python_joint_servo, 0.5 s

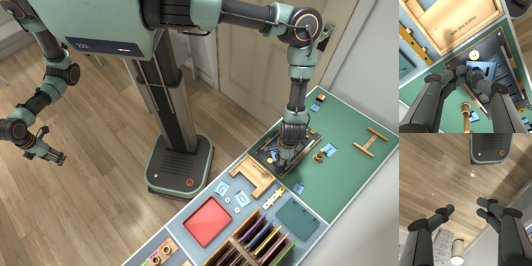R joints -5 11 114 12 -109 -85, 381 -279 202, 0 0 -100, 0 100 0, 41, tips 0 -30 145, 12 28 147, -12 28 147. L joints -53 67 85 74 -35 12, 158 586 82, 1 0 -100, -94 -34 0, 0, tips 0 9 145, 12 -7 146, -12 -6 147. Torso joints 910. Base. Camera 621 456 1069, -46 -20 -87, -23 97 -10
right.servo_j([-0.087, 0.196, 1.990, 0.206, -1.897, -1.487])
right.gripper.move(0.041)
right.move_thumb(0.000, -0.030, 0.145)
right.move_index(0.012, 0.028, 0.147)
right.move_middle(-0.012, 0.028, 0.147)
left.servo_j([-0.930, 1.169, 1.482, 1.287, -0.604, 0.201])
left.gripper.move(0.000)
left.move_thumb(0.000, 0.009, 0.145)
left.move_index(0.012, -0.007, 0.146)
left.move_middle(-0.012, -0.006, 0.147)
torso.move(0.910)
base.move(0.000, 0.000, 0.000)

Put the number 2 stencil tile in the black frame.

right.move_thumb(0.000, -0.029, 0.146)
right.move_index(0.012, 0.029, 0.147)
right.move_middle(-0.012, 0.029, 0.147)
left.servo_j([-1.008, 1.124, 1.195, 1.748, -0.464, 0.186])
left.move_thumb(0.000, 0.005, 0.144)
left.move_index(0.012, -0.003, 0.145)
left.move_middle(-0.012, -0.002, 0.145)
